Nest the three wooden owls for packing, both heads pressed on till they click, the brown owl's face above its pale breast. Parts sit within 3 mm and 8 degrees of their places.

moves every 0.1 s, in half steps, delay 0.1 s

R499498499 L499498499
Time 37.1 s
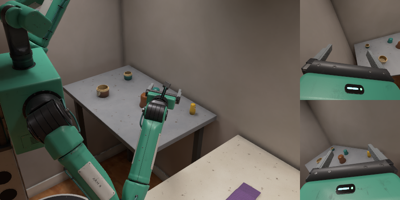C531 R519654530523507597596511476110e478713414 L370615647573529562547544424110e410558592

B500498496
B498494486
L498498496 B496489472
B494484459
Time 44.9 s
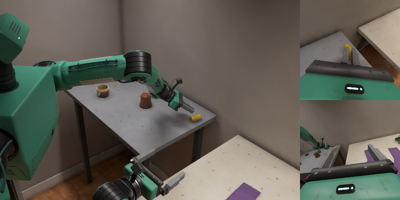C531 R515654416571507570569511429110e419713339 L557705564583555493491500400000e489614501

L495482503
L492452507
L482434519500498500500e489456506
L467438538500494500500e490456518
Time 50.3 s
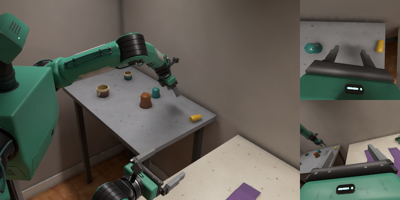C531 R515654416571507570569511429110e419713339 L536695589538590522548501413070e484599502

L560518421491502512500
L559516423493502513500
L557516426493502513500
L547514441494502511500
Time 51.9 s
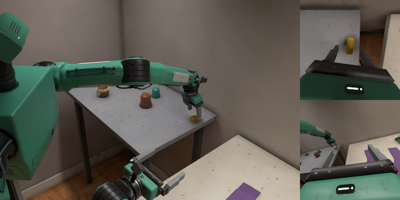C531 R515654416571507570569511429110e419713339 L559709561523597512547500412070e487616493

L498540500
L496526501
L498512502
hold
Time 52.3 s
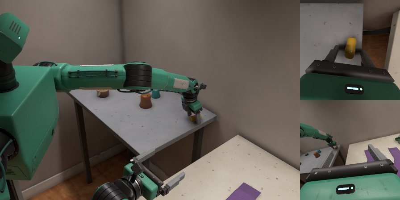C531 R515654416571507570569511429110e419713339 L559717562523597512547500412070e489621494

L498498500
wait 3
L497500503
hold
hold
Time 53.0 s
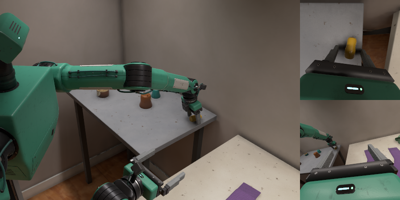C531 R515654416571507570569511429110e419713339 L559717562523597512547500412070e489622495

hold
L498498500500500500460
L498498500500500500460
L498498502500500500460
L498498502500500500460
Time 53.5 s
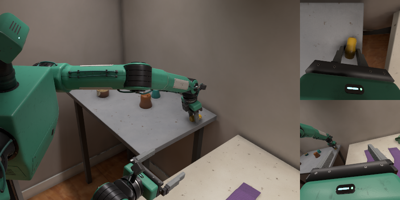C531 R515654416571507570569511429110e419713339 L559717562523597512547500412031e489622495

hold
hold
L494486501
L487464501
L471456504498504500500
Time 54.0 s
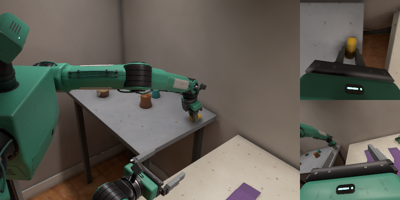C531 R515654416571507570569511429110e419713339 L559716562523597512547500412029e488621494

L445468507498510500500
L425486508500516500500
L410496511500520502500
L401500512500520502500e487454505
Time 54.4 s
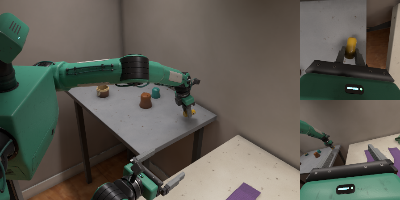C531 R515654416571507570569511429110e419713339 L551710562524596511542500409029e486612492

L401502512500520500500
L410508509500518500500
L427520509500514502500
L449528508500508502500
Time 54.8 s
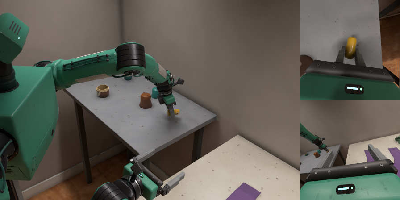C531 R515654416571507570569511429110e419713339 L528711565526596507526500404029e483602493

L476532505
L491524502
L498510500
hold
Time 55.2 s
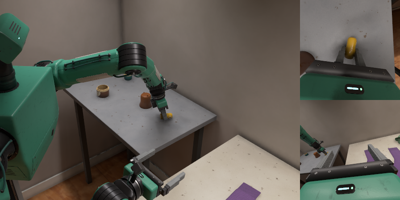C531 R515654416571507570569511429110e419713339 L522717566525597506523500403029e484604495

hold
L498500502
L498500502500500500526
hold
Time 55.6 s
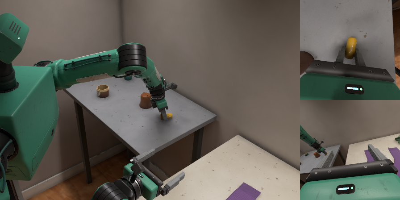C531 R515654416571507570569511429110e419713339 L522717566525597506523500403029e484604495

hold
hold
L502498500496500507500
L506496501493500521500
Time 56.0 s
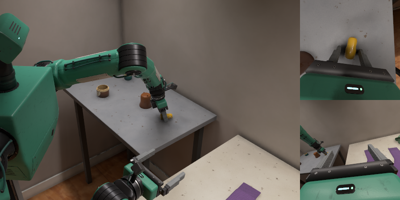C531 R515654416571507570569511429110e419713339 L522717566525597506523500403055e484604495

L505494503494500529500
L505494503493502533500
L505494503493502535500
L507494506493500535500
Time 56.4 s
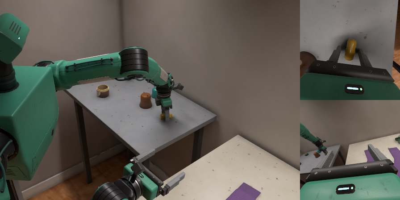C531 R515654416571507570569511429110e419713339 L523717566506600501522500403055e486609496

L505494505493500533500
L505494503491500533500
L507496504491500533500
L507498504493500533500
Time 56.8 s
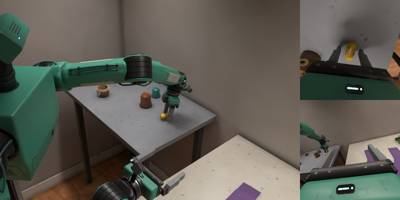C531 R515654416571507570569511429110e419713339 L525716566483598496522500402055e489617501

L507498504493500533500
L508498502493500533500
L508500502491500533500
L507500504491500533500
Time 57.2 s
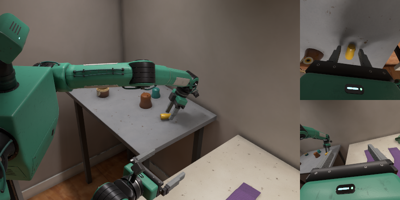C531 R515654416571507570569511429110e419713339 L527715567455589490522501402055e493627511

L505498503495500525500
L500498500498500512500
hold
hold
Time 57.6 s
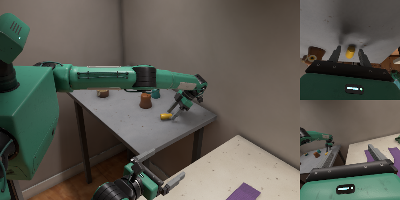C531 R515654416571508570569511429110e419713339 L528716568440579487522500402055e494636520

hold
L500504498
L501508496
L499504496
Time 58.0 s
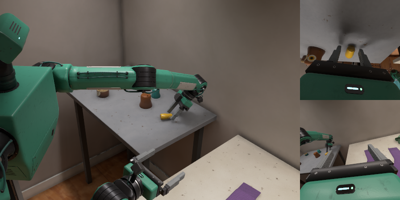C531 R515654416571507570569511429110e419713339 L528716567440579487522500402055e494636520

L497500497
hold
hold
L498498500500500500460
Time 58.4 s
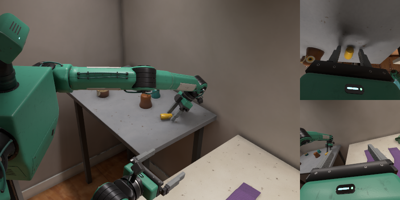C531 R515654416571507570569511429110e419713339 L528717566440579487522500402055e494637520

L498498500500500500460
L498498502500500500460
L498498502500500500473
L498494502
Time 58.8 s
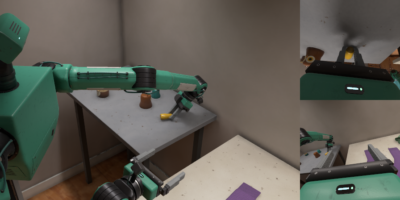C531 R515654416571507570569511429110e419713339 L528717566440579487522500402026e494637520

L498468500501500496500
L500440500504500493500e496448483
L498420502504498489500e494434478
L494414509505498487500
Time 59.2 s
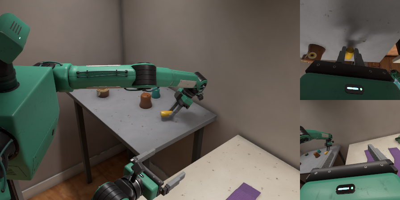C531 R515654416571507570569511429110e419713339 L529710567442581488522501402026e493631518

L491416525505498485500
L485422542508496483500
L478436555509494477500
L476450562513494470500
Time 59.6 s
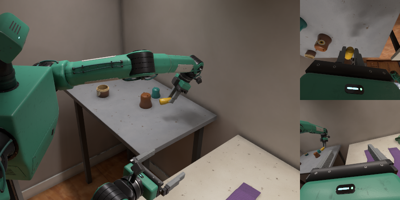C531 R515654416571507570569511429110e419713339 L527693572452587490524502403026e491616513

L475462570515494466500
L472470574515494466500
L472476576515494468500e485454515
L471478578515494468500e483454521
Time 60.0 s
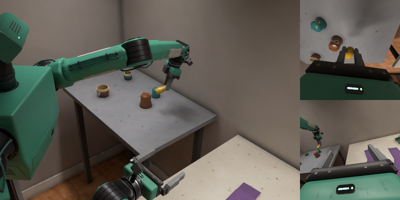C531 R515654416571507570569511429110e419713339 L522684587475597498530506405026e487604512

L467482577513494466500e485460523
L463486576513494466500e484460527
L463490576515494466500
L461494576515494466500
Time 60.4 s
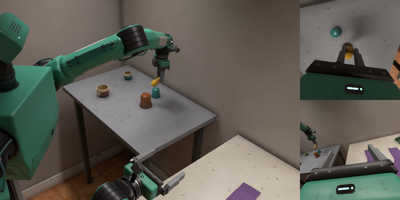C531 R515654416571507570569511429110e419712339 L515680604500600507536507407026e483594518

L455500578515494466500
L450506579515494466500
L446510579513494466500
L444512578513494466500
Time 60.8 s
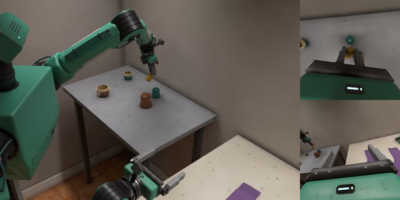C531 R515654416571507570569511429110e419712339 L506680621524595519542508410026e478584530

L443516574515494466500
L444520572515494466500
L442520571513494466500e456502601
L442520571513494466500e473524590
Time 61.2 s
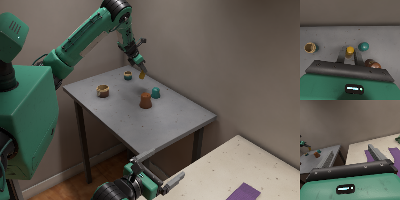C531 R515654416571507570569511429110e419712339 L495684636543585529548506412026e465575553

L444520572515494466500e477536587
L444518570515494466500e475542589
L451514557512494472500e474538574
L462508543510496480500e478530555
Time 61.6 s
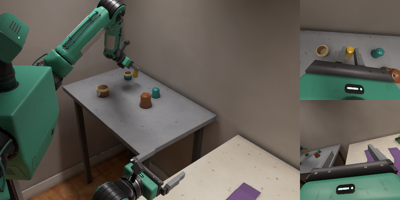C531 R515654416571507570569511429110e419713339 L481689654563566541553501415026e458581573

L481502523507498487500
L493498505
hold
hold
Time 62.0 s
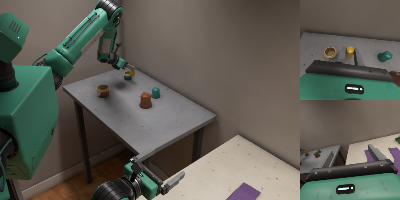C531 R515654416571507570569511429110e419713339 L476691660569557545555500416026e455585581

hold
hold
hold
L501496496
hold
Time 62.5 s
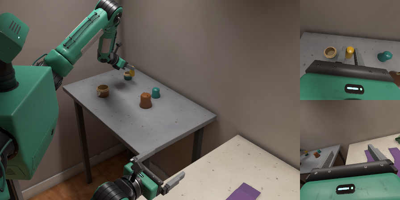C531 R515654416571507570569511429110e419713339 L476691660568557545555500416026e455585581

hold
hold
L487498524
L477498548
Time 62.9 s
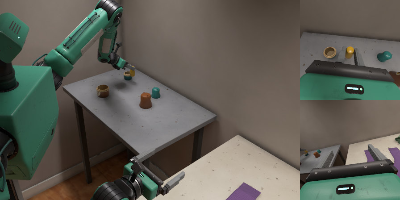C531 R515654416571507570569511429110e419713339 L476691660568557545555500416026e455585580

L469502567498500502500e475522542
L467502571e472524545
L471508557e480528539
L482518537e488528528
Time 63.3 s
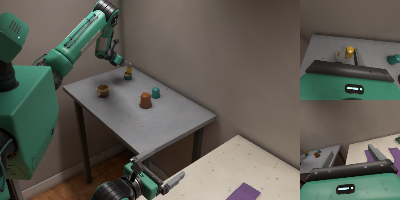C531 R515654416571507570569511429110e419713339 L470692674568559544555499416026e450590589

L490528516e493528523
L497536503e496526520
L498538500e496526518
L497536497e497526516
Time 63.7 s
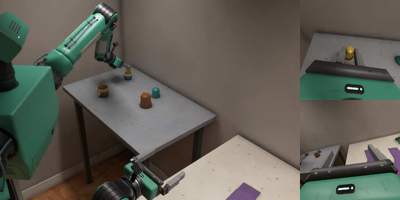C531 R515654416571507570569511429110e419712339 L468699678568559544555500416026e448596594

L497528497e498520512
L498516498e498512508
L498506498
hold
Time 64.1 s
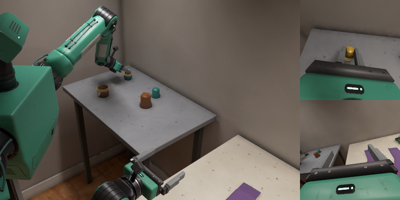C531 R515654416571507570569511429110e419713339 L468705678568558544555500416026e447600597

hold
hold
L498498498500500500540
L498498498500500500540
L498498498500500502540
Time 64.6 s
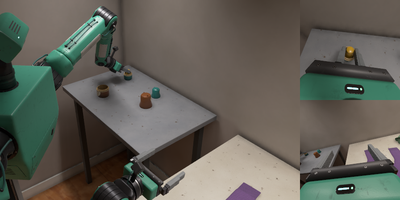C531 R515654416571507570569511429110e419713339 L468705678568558545555500417027e447600597

L498498500500500500526
hold
L498496498500500500500
L499480496
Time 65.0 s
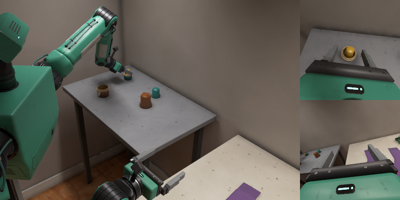C531 R515654416571507570569511429110e419713339 L468705678568558545555500417075e447600597

L501454494
L510442482500506500500
L525448460500512500500e511462468
L536468444500522500500e510470471
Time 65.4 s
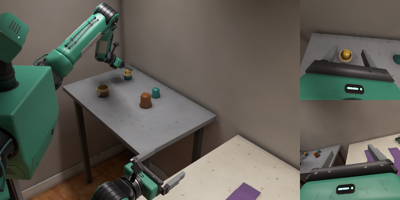C531 R515654416571507570569511429110e419713339 L470696675569559542552500415075e449595593

L545486434500530500500e512484480
L548500428500536500500e514494484
L549504425500538500500e515498485
L547506424500536500500e515500485
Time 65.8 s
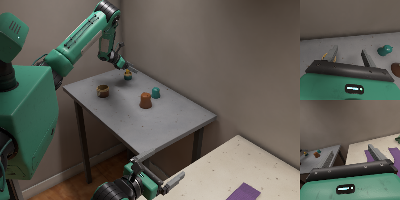C531 R515654416571507570569511429110e419713339 L481695661576559526532501405075e452591588

L547504424500536500500
L545504424498538500500
L545504424498538500500
L547506424500538500500
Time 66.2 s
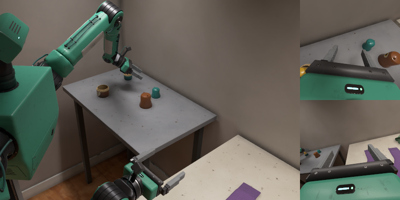C531 R515654416571507570569511429110e419713339 L491696644580559504505500400075e455591585

L544506426500536502500
L539504431500534502500
L533502442500528500500
L520502461500518500500
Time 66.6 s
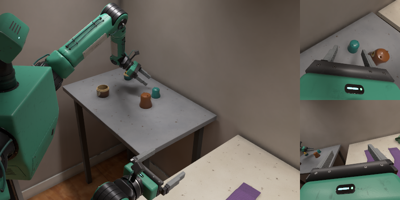C531 R515654416571507570569511429110e419713339 L501698629578560483479500402075e460592580

L508498481
hold
hold
hold
L511516496500502500500e502514511
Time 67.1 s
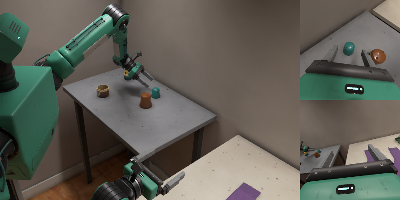C531 R515654416571507570569511429110e419713339 L503698626577560479473500404075e462593579

L526536491
L533546489
L533544489
L527536489
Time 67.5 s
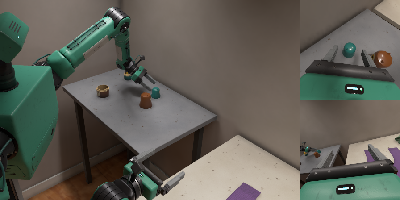C531 R515654416571507570569511429110e419712339 L508705624577560478472500404075e464597580

L518526492
L507512495
hold
L498496498
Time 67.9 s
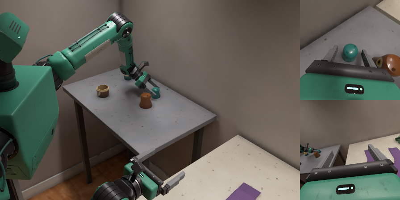C531 R515654416571507570569511429110e419712339 L513712623577560478473500404075e466602581

hold
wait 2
L498496498500500498460
L498496498500500498460
L498498500500500500460
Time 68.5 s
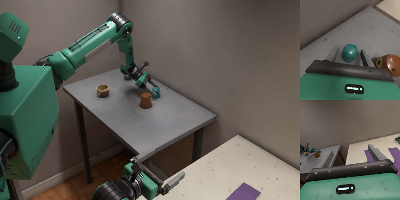C531 R515654416571507570569511429110e419712339 L513712623577560478473500404069e466602581

L498498500500500500460
L498498500500500500490
L498498500500500500490
L496484501500500500490
L491460504
